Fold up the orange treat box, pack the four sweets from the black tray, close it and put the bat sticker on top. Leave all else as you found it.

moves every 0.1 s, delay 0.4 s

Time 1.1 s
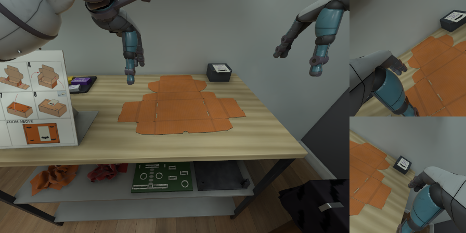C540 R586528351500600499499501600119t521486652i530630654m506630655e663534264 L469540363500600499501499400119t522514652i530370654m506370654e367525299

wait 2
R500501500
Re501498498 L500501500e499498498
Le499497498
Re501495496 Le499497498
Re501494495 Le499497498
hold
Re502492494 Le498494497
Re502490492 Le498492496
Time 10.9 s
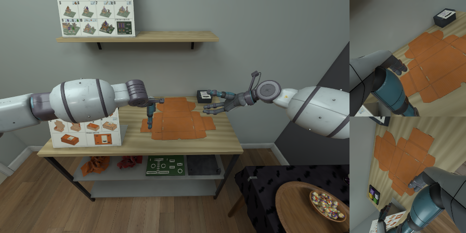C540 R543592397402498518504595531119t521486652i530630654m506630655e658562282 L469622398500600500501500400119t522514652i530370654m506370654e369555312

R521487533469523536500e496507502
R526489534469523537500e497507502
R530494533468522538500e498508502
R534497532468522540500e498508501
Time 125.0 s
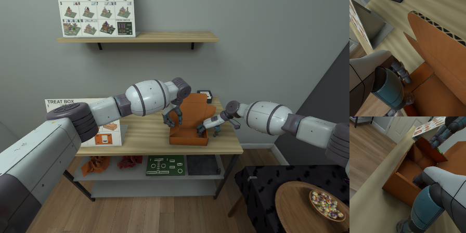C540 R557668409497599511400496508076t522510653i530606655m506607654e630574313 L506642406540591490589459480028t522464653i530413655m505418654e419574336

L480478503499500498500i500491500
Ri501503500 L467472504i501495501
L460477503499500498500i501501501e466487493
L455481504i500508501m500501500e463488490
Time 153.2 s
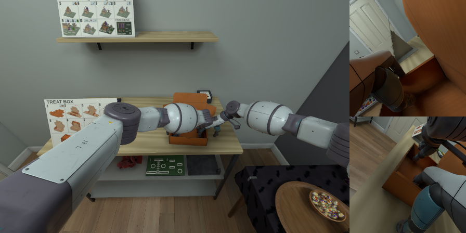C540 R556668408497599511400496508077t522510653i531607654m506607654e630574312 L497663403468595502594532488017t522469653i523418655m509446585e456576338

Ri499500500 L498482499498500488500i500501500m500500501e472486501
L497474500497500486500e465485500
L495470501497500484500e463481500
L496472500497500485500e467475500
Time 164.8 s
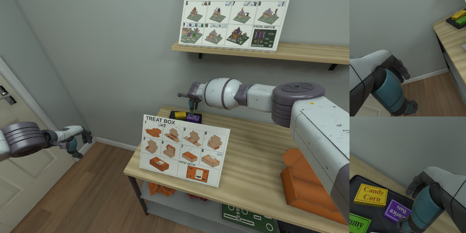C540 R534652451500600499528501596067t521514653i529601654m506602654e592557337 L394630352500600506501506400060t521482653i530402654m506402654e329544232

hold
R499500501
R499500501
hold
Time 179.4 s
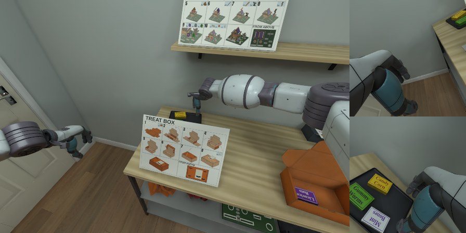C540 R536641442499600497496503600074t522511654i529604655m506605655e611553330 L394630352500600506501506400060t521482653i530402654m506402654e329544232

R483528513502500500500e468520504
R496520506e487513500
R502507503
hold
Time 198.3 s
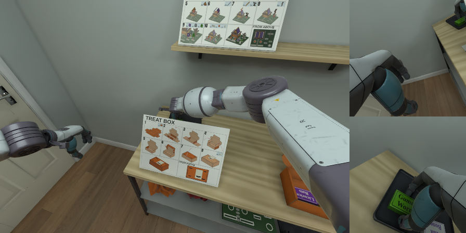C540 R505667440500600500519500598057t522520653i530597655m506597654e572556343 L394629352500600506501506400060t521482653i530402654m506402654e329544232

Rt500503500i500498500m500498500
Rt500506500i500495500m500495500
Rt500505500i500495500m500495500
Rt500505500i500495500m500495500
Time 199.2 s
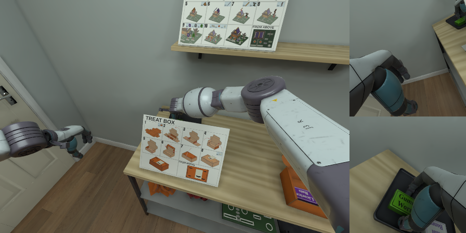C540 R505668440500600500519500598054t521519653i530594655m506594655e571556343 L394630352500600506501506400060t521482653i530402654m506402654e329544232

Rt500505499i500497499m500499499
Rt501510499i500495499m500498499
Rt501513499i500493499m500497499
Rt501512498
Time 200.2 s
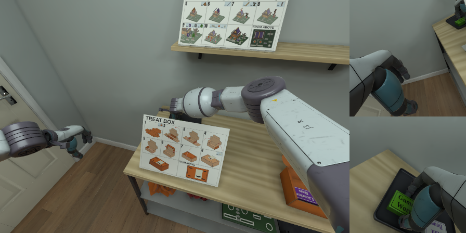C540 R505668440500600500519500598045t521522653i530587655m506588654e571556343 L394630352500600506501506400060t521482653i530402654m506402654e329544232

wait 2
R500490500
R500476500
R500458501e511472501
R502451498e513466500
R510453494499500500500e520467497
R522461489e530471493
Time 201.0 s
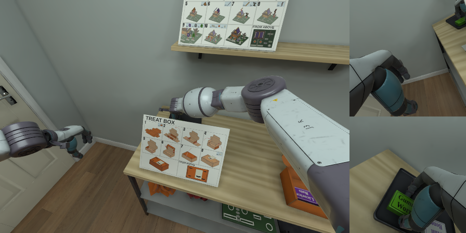C540 R505667440500600500519500598045t521522653i530587654m506587654e572555343 L394630352500600506501506400060t521482653i530402654m506402654e329544232

R538477482498500500500e543478489
R552491477e552484484
R560499473498501501500e557489479
R562497472498501501500e556489475
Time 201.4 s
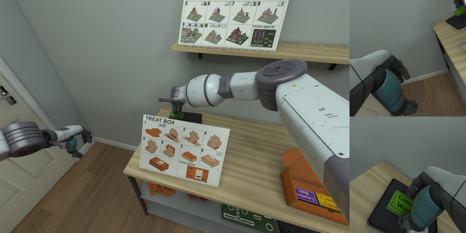C540 R507647439500600501519499598045t521522653i530587654m506587654e579542342 L394629352500600506501506400060t521482653i530402654m506402654e329544232

R561498471497501501500e554490472
R560499471e552492470
R560499472e551495467
R560499472498501500500e554507462
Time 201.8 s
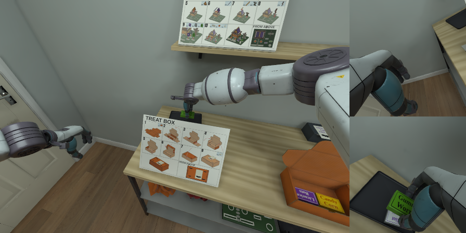C540 R526640429500600500519500598045t521522653i530587654m506587654e600534335 L394630352500600506501506400060t521482653i530402654m506402654e329544231

R560499472497501501500e552510458
R560500471497501501500e546504458
R555496469498501501500e540498458
R548500463497501500500e537499457
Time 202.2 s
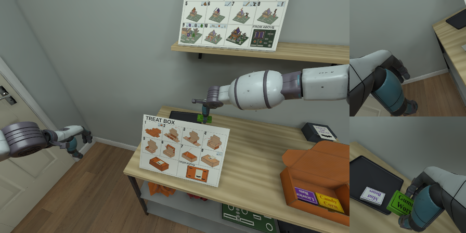C540 R553639417499600498520502598045t521522653i530587654m506587654e624531322 L394630352500600506501506400060t521482653i530402654m506402654e329544232

R539499459497501500500e535505455
R530499453496501501500e533512453
R521501445496502501500
R514500441496503501500
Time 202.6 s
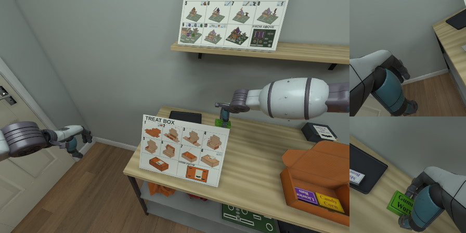C540 R578639404498600495521505598045t521522653i530587654m506587654e644533304 L394629352500600506501506400060t521482653i530402654m506402654e328544232

R508499438496503501500e521504456
R505500436495502501500e519503455
R506500436495502501500
R510501438496503501500
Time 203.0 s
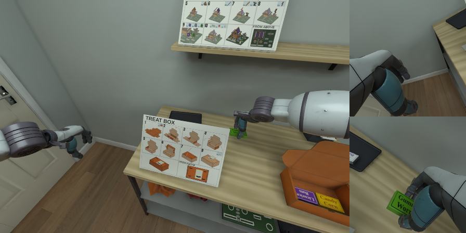C540 R592638383497600491523510597045t521522653i530587654m506587654e659537283 L394630352500600506501506400060t521482653i530402654m506402654e329544232

R516502441
R524502446499502500500
R535501453502503499500
R544501459504503498500
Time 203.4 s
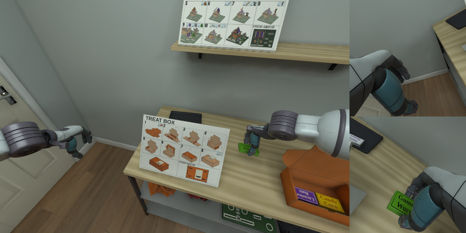C540 R595638356495599486527515595045t521522653i530587654m506587654e669539261 L394630352500600506501506400060t521482653i530402654m506402654e329544232

R551502464506503497500e496514416
R556503470506502497500e490515419
R560503475506501498500e485511427
R560504480505501498500e485505439
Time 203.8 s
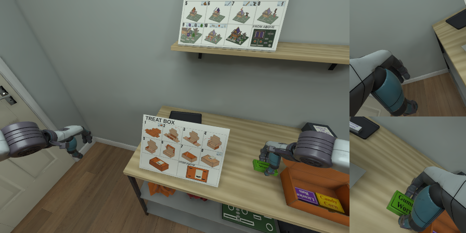C540 R606638332495599487531514594045t521522653i530587654m506587654e674545231 L394630352500600506501506400060t521482653i530402654m506402654e329544232

R553510486503501498500e488503462
R541517492502500499500e493501480
R525529497501500499500e499502497
R513535501
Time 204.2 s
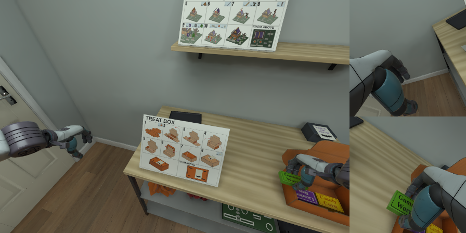C540 R630639319498600496534504594045t521522653i530587654m506587654e670551196 L394630352500600506501506400060t521482653i530402654m506402654e329544232

R505534503e506500518
R502528502e507494520
R500521501e506492518
R500515500e505491516
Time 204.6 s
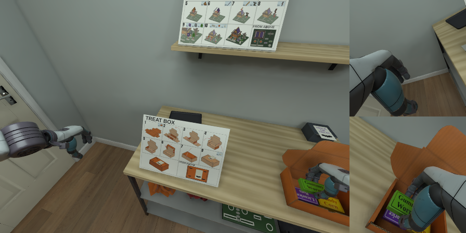C540 R648647315500600500534500594045t521522653i530587654m506587654e667551186 L394629352500600506501506400060t521482653i530402654m506402654e329544232

R499509499e503494510
R500502500501500500500e501497502
R500500500
hold
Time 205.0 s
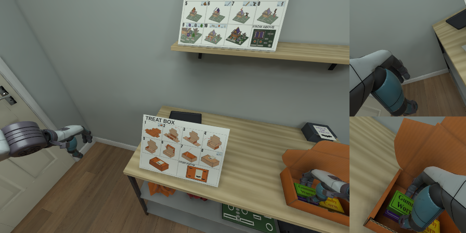C540 R650660316500600500534500594045t521522653i530587654m506587654e670550194 L394629352500600506501506400060t521482653i530402654m506402654e329544232

hold
R500500500
Rt500506499i500496499m500498499
Rt501500500i500499500m500499500
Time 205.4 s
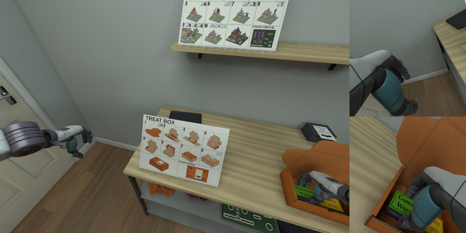C540 R650662316500600500534500594045t521522653i530587654m506587654e670548196 L394630352500600506501506400060t521482653i530402654m506402654e329544232

Rt500499500i500501500m500501500
hold
Rt500499500i500501500m500502500
Ri500501500
Rt500496500i500506500m500505500
Rt500494500i500510500m500510500
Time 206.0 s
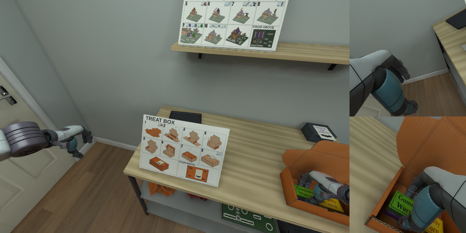C540 R650662316500600500534500594048t521520653i530588655m506588655e670548197 L394630352500600506501506400060t521482653i530402654m506402654e329544232

Rt500495500
Rt500499500
Rt500502500
hold
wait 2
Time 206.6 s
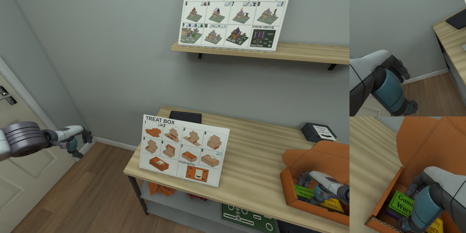C540 R650662316500600500534500594062t521515653i530597655m506598655e670548196 L394630352500600506501506400060t521482653i530402654m506402654e329544232

R499489500
R498470499
R493457499e494494480
R487457499499500500500e495495484
R473466504498500501500e500497500
R454477511497500501500e506501522
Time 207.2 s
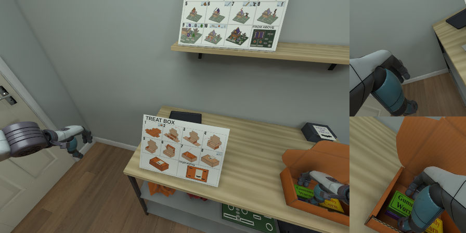C540 R650660316500600500534500594062t521517653i530599655m506599655e670548195 L394630352500600506501506400060t521482653i530402654m506402654e329544232

R441488518495499501500e512502544
R435494524494498502500e513501564
R435495531493496503500e511500578
R438498536492495504500
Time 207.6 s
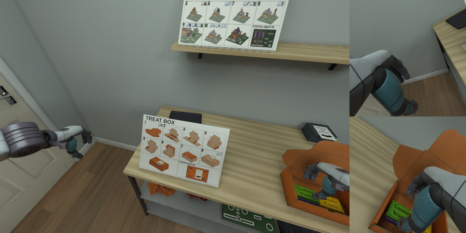C540 R643643316500600499534501594062t521517653i530599655m506599655e669545190 L394629352500600506501506400060t521482653i530402654m506402654e329544232

R447497543493494504500
R458499550495494502500
R470499558499494501500
R480499564502494501500e486495563
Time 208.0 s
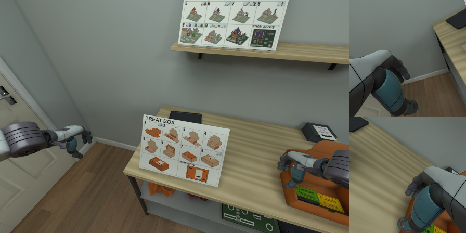C540 R616639325497600491531509594062t521517653i530599655m506599655e674546215 L394630352500600506501506400060t521482653i530402654m506402654e329544232

R487499567504494500500e484493557
R491498570505494499500e482494553
R491499569506495499500e479497550
R486500566506495499500e477499548
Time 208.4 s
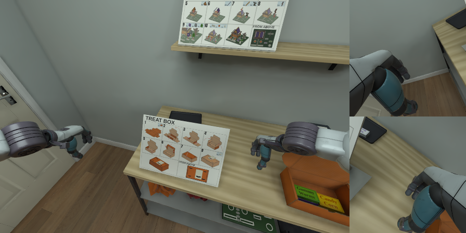C540 R597638346495598483523517596062t521517653i530599655m506599655e671544251 L394630352500600506501506400060t521482653i530402654m506402654e329544232

R479501561505495499500e475500548
R471503553505496499500e472502547
R462502546505497499500e470503545
R455501540504498499500e466503544
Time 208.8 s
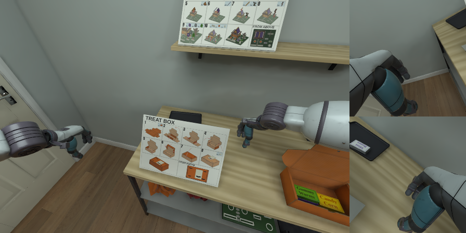C540 R592638372496599487515513598062t521517653i530599655m506599655e663541276 L394630352500600506501506400060t521482653i530402654m506402654e329544232

R449504535503498499500e463506543
R445502534504498499500e461506541
R443505531e458507540
R443506530503498500500e455508538
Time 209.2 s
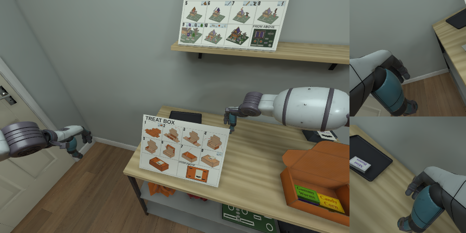C540 R578639400498600494508507599062t521517653i530599655m506599655e650541297 L394629352500600506501506400060t521482653i530402654m506402654e329544232

R443503531503498500500e453507535
R443504531503498499500e451508533
R453513525e457513526
R471524516502499500500e470517516
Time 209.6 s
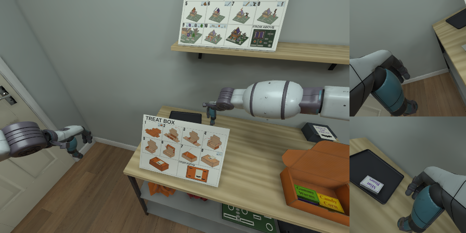C540 R555641415499600496506504600062t521517653i530599655m506599655e632544316 L394630352500600506501506400060t521482653i530402654m506402654e329544232

R488524508
R499514502
hold
R502500499501500500500
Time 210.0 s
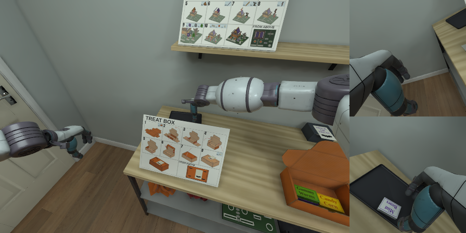C540 R531644428500600498503502600062t521517653i530599655m506599655e612548330 L394630352500600506501506400060t521482653i530402654m506402654e329544232

hold
hold
hold
hold
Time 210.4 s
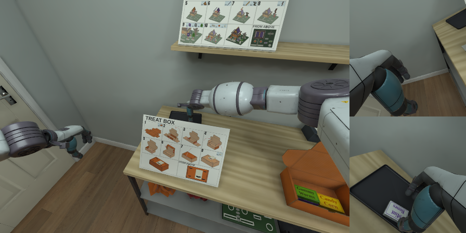C540 R527649430500600500503500600062t521517653i530599655m506599655e607552332 L394629352500600506501506400060t521482653i530402654m506402654e329544232

R502499500
hold
hold
hold
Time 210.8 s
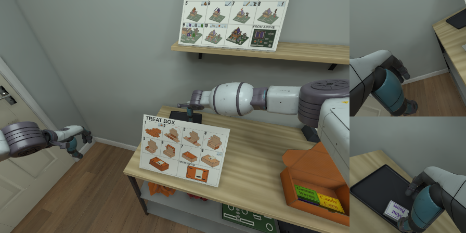C540 R527650430500600500502500600062t521517653i530599655m506599655e607552332 L394630352500600506501506400060t521482653i530402654m506402654e329544232

R499513502500501500500
R498525503
R498529502500501500500
R499522502e492510502
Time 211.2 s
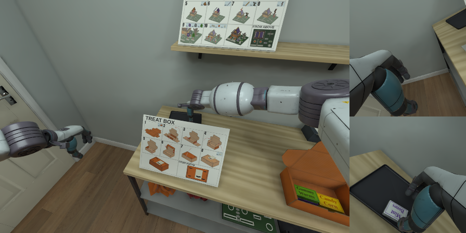C540 R528650430500600500502500600062t521517653i530599655m506599655e607552332 L394630352500600506501506400060t521482653i530402654m506402654e329544232

R500518501
R500516500
R500512503
R500503508
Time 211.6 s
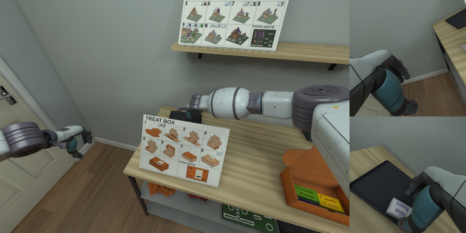C540 R527658430500600500504500600062t521517653i530599655m506599655e605557332 L394630352500600506501506400060t521482653i530402654m506402654e329544232

R500499510
R500500509
hold
hold
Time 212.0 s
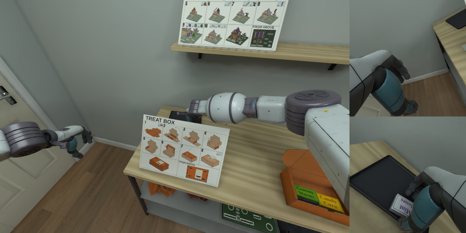C540 R527665431500600500504500600062t521517653i530599655m506599655e602561333 L394630352500600506501506400060t521482653i530402654m506402654e329544232

R500500500
hold
hold
hold
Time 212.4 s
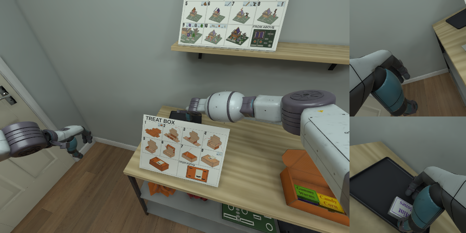C540 R527665435500600500504500600062t521516653i530599655m506599655e600561334 L394630352500600506501506400060t521482653i530402654m506402654e329544232

hold
R499501499
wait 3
R500502500t500504500i500497500m500496500
R500505500t500505500i500495500m500495500
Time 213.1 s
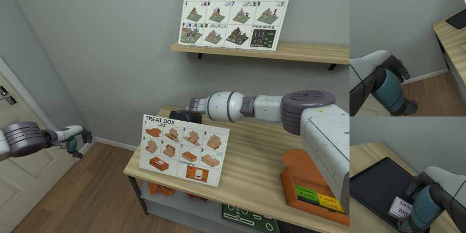C540 R527665435500600500504500600062t521516653i530599655m506599655e600562334 L394630352500600506501506400060t521482653i530402654m506402654e329544232

R500507499t500505500m500495500
R500507500t500504500i500495500m500495500
R500504500t500504500i500495500m500495500
Ri500495500m500495500
Rt500504500i500495500m500495500
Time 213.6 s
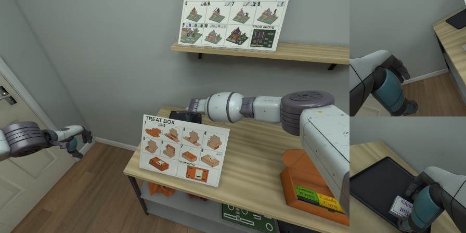C540 R527666435500600500504500600057t521519653i530596655m506596655e600562334 L394630352500600506501506400060t521482653i530402654m506402654e329544232

Rt500505500i500495500m500495500
Ri500495500m500495500
Rt500501500i500495500m500495500
Rt501504499i500499499m500499499
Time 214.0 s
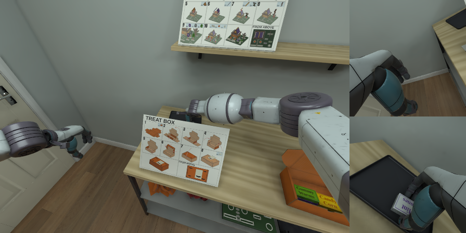C540 R527668435500600500504500600047t521522653i530590655m506590655e599563334 L394630352500600506501506400060t521482653i530402654m506402654e329544232

Rt501509499i500497499m500499499
Rt501513498i500495499m500498499
hold
Rt501512498i500494499m500496499
Ri499493499
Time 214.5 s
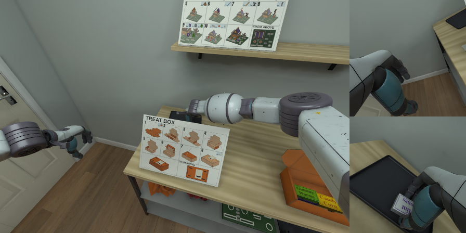C540 R527668435500600500504500600042t521523653i530586654m506585655e600563334 L394630352500600506501506400060t521482653i530402654m506402654e329544232

hold
R501500501
R501489500e502490501
R501475500e505482501
R500457501e509474500
R501450499e512472499
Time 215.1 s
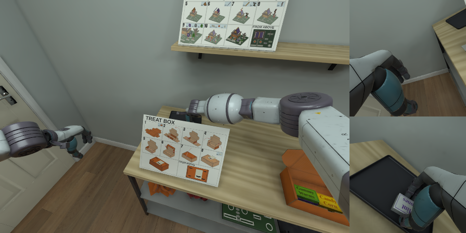C540 R527668435500600500504500600040t521525653i530585655m506585654e600563334 L394630352500600506501506400060t521482653i530402654m506402654e329544232

R507450495e518472496
R517457490499501500500e524474491
R534473483498501500500e535481482
R549487475497501500500e544488474
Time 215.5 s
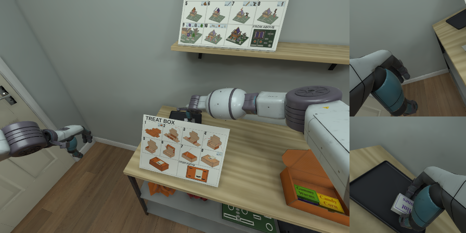C540 R527657435500600501504499600040t521525653i529586655m506586654e602557334 L394630352500600506501506400060t521482653i530402654m506402654e329544232

R558498470497502501500e549493468
R560500469e549495465
R561500469498501501500e547495462
R560500468497502501500e544495460
